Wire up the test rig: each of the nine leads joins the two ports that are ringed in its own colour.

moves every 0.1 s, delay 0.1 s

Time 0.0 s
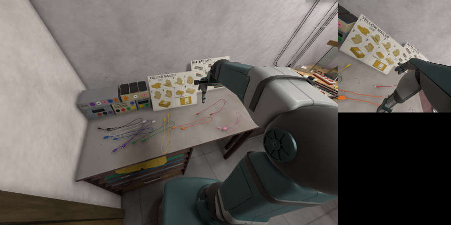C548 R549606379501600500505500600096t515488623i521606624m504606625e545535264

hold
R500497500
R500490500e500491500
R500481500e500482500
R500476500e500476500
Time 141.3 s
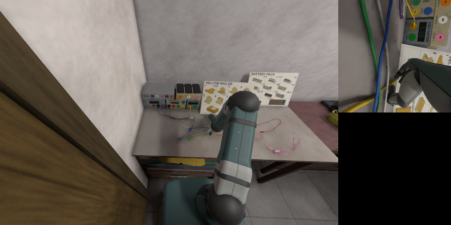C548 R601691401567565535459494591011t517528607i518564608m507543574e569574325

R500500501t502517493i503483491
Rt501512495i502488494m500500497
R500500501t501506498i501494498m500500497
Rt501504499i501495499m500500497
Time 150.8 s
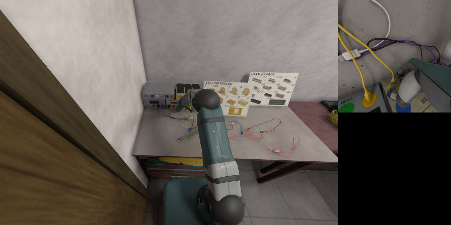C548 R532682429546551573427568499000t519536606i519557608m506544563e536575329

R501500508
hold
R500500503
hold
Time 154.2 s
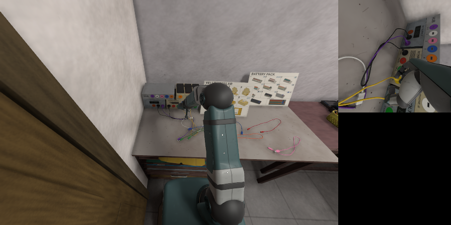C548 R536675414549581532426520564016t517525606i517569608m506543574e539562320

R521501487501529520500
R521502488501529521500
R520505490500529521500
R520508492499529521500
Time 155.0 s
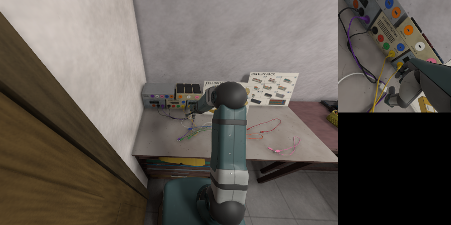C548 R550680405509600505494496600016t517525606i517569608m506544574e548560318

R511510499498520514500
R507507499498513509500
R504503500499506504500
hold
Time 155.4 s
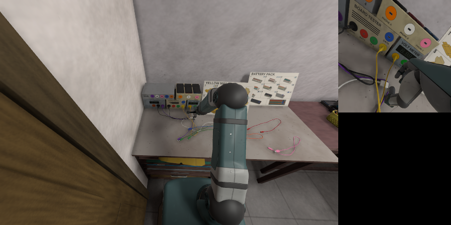C548 R553684405492600501520500598016t517525606i517569608m506544574e550563320

hold
hold
R502501501500496497500t500501500
R505503503500491493500t500503499i500496498
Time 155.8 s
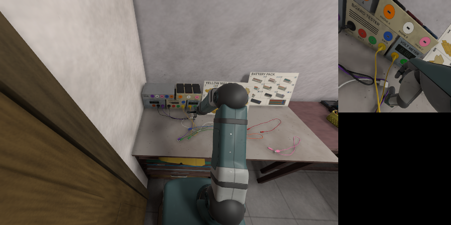C548 R553684405492600502520500598016t517525606i517569608m506544574e551563320

R508508505500486489500t500502500i500497500
R508512505499484487500t500504499i501495498m500500499
R501515502499487490500t500500501i500500501m500500501
R491515499500492495500t500503499i500496499m500500499
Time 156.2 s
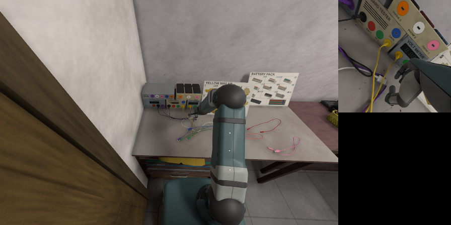C548 R557688407507600501501499600011t517528606i518565607m506544573e551566322

R483510498500495499500t500499501i500501501m500500501
R482504497500497500500
R488500493
R496500487i500501500
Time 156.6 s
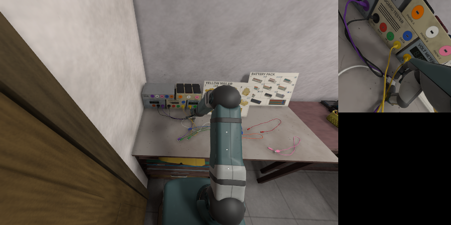C548 R551691406509600501494499600012t517528606i518566607m506543574e549568324

R500500485
R500500486i499501500
R500500493
R500500499
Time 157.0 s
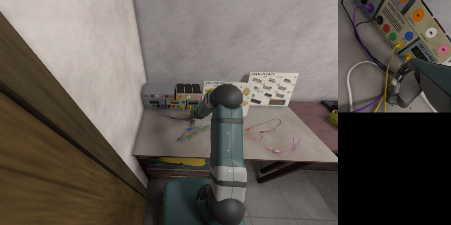C548 R551691400509600501494499600012t517528607i517567607m506544574e549565322

R500500503
hold
R500500500
hold
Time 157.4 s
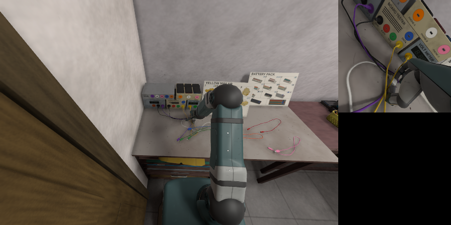C548 R551691401509600501494499600013t517527607i517567608m506544574e549565322

hold
R499501500i500499500
R498501500t500505500i500495500
R497502500500499500500
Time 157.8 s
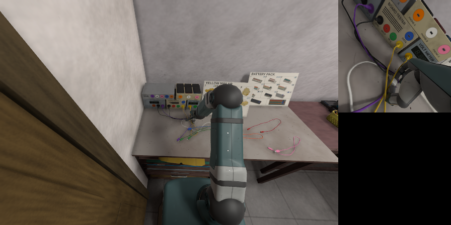C548 R550691401509600501494499600013t517527607i517567608m506544574e549565323

R497502500i500495500
Ri500502500
R499501500
Rt501501500
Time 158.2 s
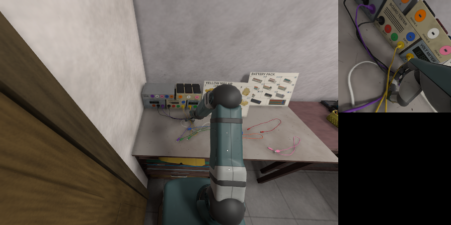C548 R550692401509600501493499600006t517532607i518563608m506544574e548566323

Rt501502500
Rt500503500
Rt500503500
hold
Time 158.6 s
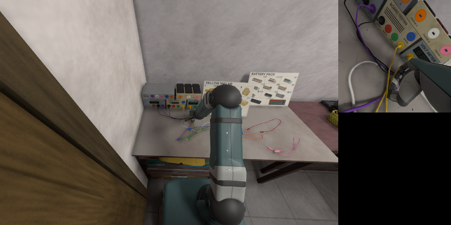C548 R549692401509600501493499600005t518535607i518566608m506544574e548566323

hold
R500499500
Rt500498499i500498499
Rt501502497i501494498m500500497
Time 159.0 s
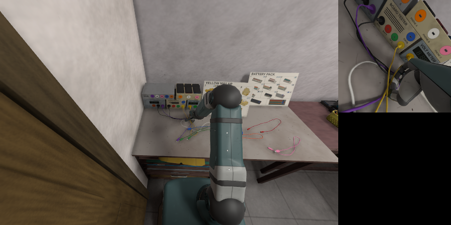C548 R549692401509600501493499600004t518536607i518566608m506544574e548566323

Rt501506495i502491496
Rt501508495i502491496m500500497
Rm500500497
Rm500500497
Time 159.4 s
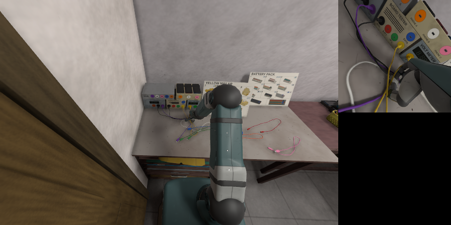C548 R549692401509600501493499600003t518535605i519563607m506544571e548566323

Rm500500497
Ri501492497m500500497
Rm500500497
R500499500t501510496i501490496m500500497
R502495500t501512494i501488494m500500497
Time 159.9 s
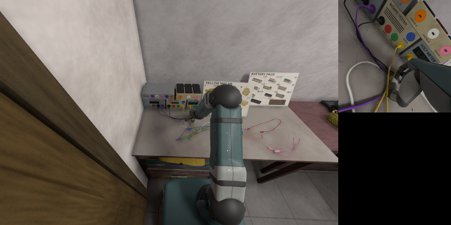C548 R549692401509600501493499600003t518535605i519563607m507544567e548566323

R503492500t501513494i502488494
R503493500500501500500t501513493m500501498
hold
R501500500500500500500
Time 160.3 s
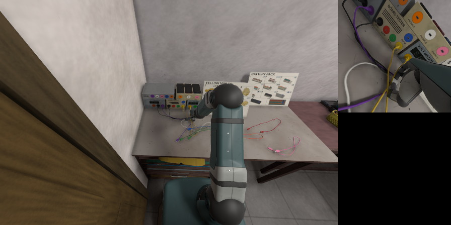C548 R550690401509600501494499600003t518535606i518563607m507544564e548565322

R500500500
R501500499t502514492i502486493
R507499499500502500500t502515492
R515498499500503500500
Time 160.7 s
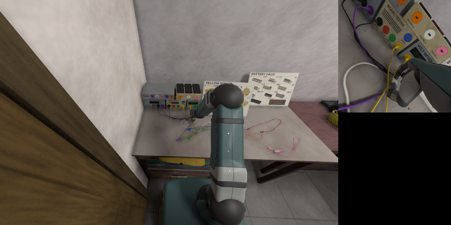C548 R550690401509600501494499600003t518535606i519563607m507545563e549564322

R523497500500505500500t502515491i501485492
R527497499500505500500
R526498499500505500500
R521499499500504500500
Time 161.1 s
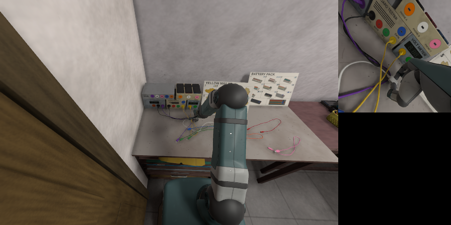C548 R558689400509600501500499600003t518535606i518563608m507545563e552564321

R513499500
hold
hold
hold
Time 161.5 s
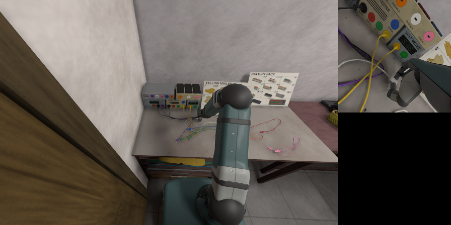C548 R564688400509600500503499600003t518535606i518563608m507545563e555564321

R509498499500502500500
R519496499500504500500
R532494499500506500500
R541493499500508500500
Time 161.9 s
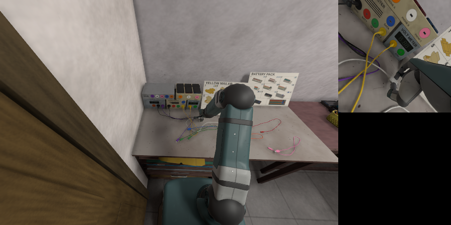C548 R568688400509600500506499600003t518535606i518563608m507545563e556564320

R548494499500509500500
R550496500500509500500
R550501499500509500500
R550504499500509500500
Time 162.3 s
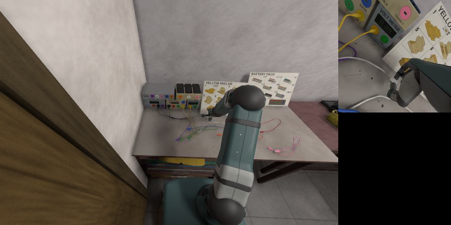C548 R587685400508600499519500598003t518535606i518563608m507545563e563564319

R549509499500508500500
R545514499500507500500
R536515499500506499500
R525512499500504499500
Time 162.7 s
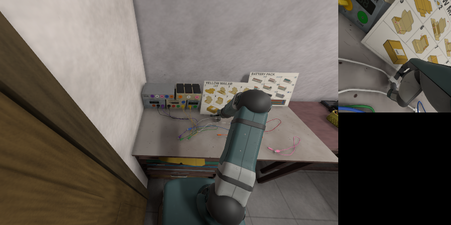C548 R606690399508600497530500595003t518535606i518563608m507545563e572569320

R513507499
hold
hold
hold
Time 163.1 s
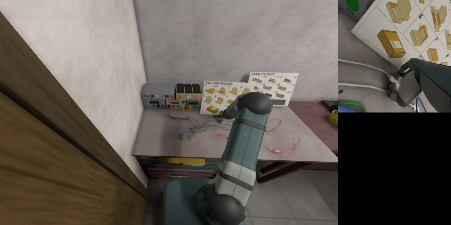C548 R610692399509600497532500595003t518535606i518563608m507545563e576572321

Rt501513492i502487493
Rt501506497i501494497
Rt500499500i500501500
Rt500497500i500503500
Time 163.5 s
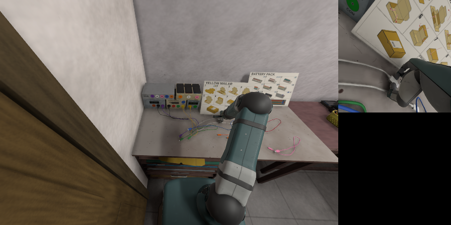C548 R610692399509600497532500595003t518535606i518562608m507545563e576572321

Rt500495500i500505500
Rt500493501i500506500m500499504
Rt500493502i500503500m500500506
Rt499496500i499501500m500500506
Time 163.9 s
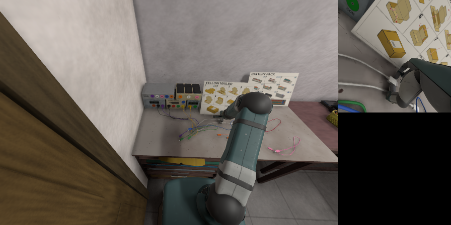C548 R610692399509600497532500595012t518529607i518568608m507544565e576572321

Rm500500506
Rm500499505
R500499500t500499500
R501492500m500500502
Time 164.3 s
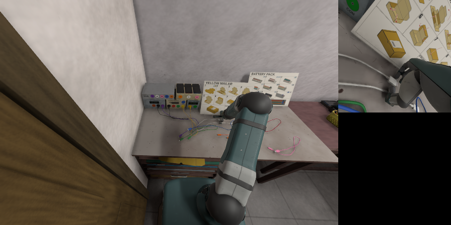C548 R610692399509600497532500595014t517527606i517568608m507543573e576572321

R502483499500501500500
R504478498
R506478498500501500500
R505486498
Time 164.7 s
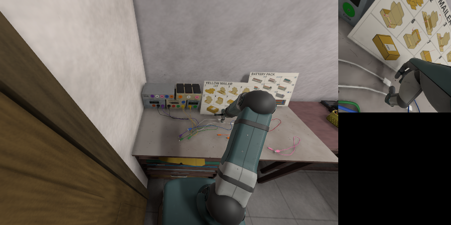C548 R612686399509600497533500594015t517526607i517568608m507544574e575569318

R503494499
hold
hold
R505498497500499498500t500501500i500499500
R513497493500497495500
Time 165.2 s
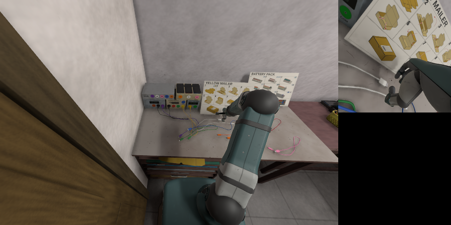C548 R613683398509600497534500594015t517526607i517568608m507544574e575567317

R525494486500493490500
R536493481500490484500
R543492477500489481500
R547494475499490479500
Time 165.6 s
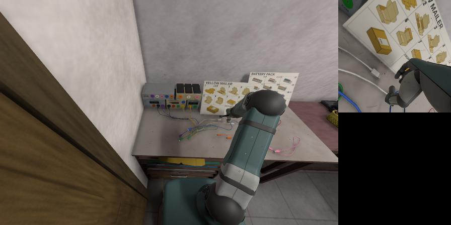C548 R622681394522598499525496597013t517527607i517567608m507544574e577565314

R550496475498490479500
R551500475497491478500
R548507476497492478500
R542512477498493478500
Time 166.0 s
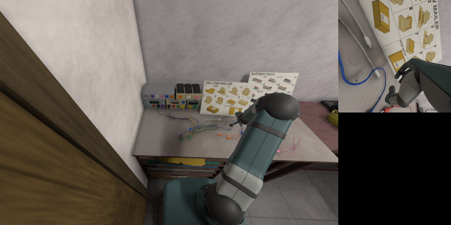C548 R640679385546589501511493599013t517527607i517567608m507544574e584565309

R531512482498495482500
R520508488499497488500
R510504494499498494500
hold
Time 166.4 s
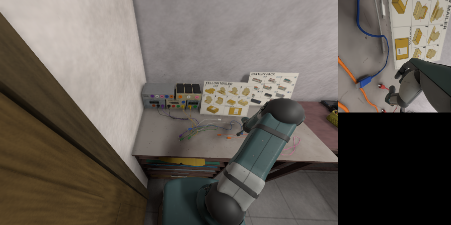C548 R656682377569572504500494600013t517527607i517567608m507544574e590570309

R501500499500500499500
hold
hold
R504503500
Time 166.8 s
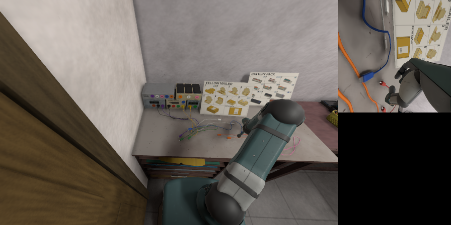C548 R657683376571570504499495600013t517527607i517567608m507544574e591571309

R509506500500501500500
R511512500500502501500
R509517500
R505517501
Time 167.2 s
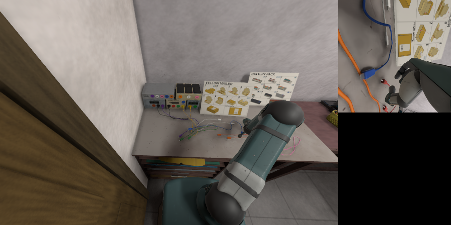C548 R660685376571571503501495600013t517527607i517567608m507544574e593573310

R501515500t501504500i501495500
R500508500
R499504499i500495500
R499501500t500502500i500495500
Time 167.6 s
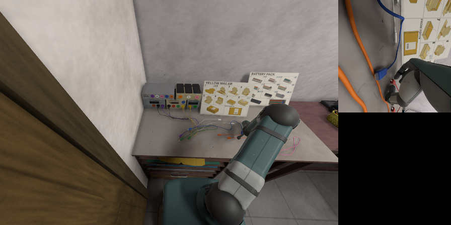C548 R661691376570571502501495600009t517530607i518564608m507544574e595578312

Rt500502500i500495500
R499501500t500502500i500495500
Rt501503500i501495500
Rt501504500i501495500
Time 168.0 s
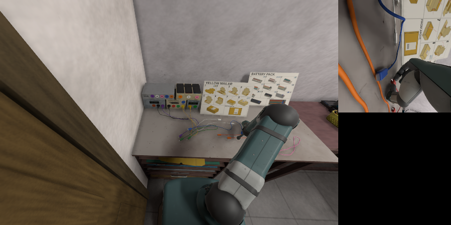C548 R661691376570571503501495600004t517532607i518559608m507544574e595578312

R500500500t501501500i500499500
Rt501501499i500498498
Rt501503497i501496496m500500497
Rt501502498i501496497
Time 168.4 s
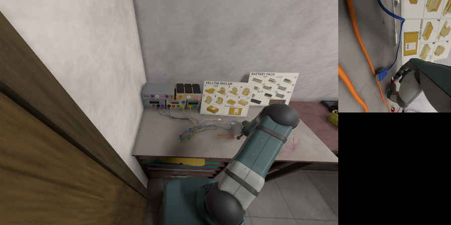C548 R661691376570571503501495600002t517534606i518557608m507544574e595578312

R500499500500503505500t501500500i500498499m500500497
R500499500500506511500t500499501i500499500m500500497
R501499500500511518500m500500497
R501500500501515523500t499501500i500497499
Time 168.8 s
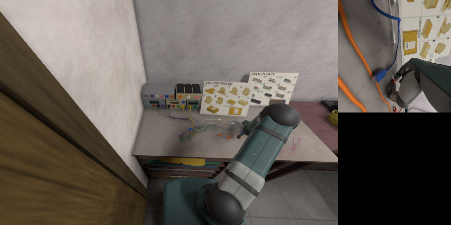C548 R661691376565576500505495600001t518534606i519557608m507544570e595577311

R501500499503519524500
R501500499505521523500
R501500499506522522500
R501500500507523520500
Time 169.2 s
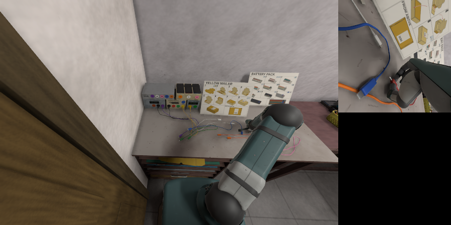C548 R660692376537593491531497595001t517534606i519556608m507544568e595576310

R501500499508524518500
R501501499509524517500
R500501499511525515500
R500501499513526514500
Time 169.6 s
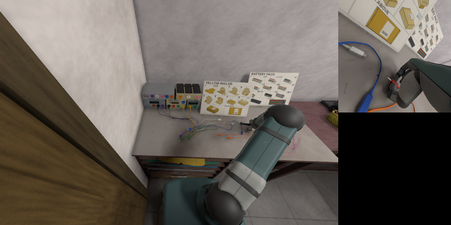C548 R659692375508600494561500579001t517534606i519556608m507544568e597577309

R500500498514525512500
R500500498515525511500
R500501499517524510500
R500501499518524509500
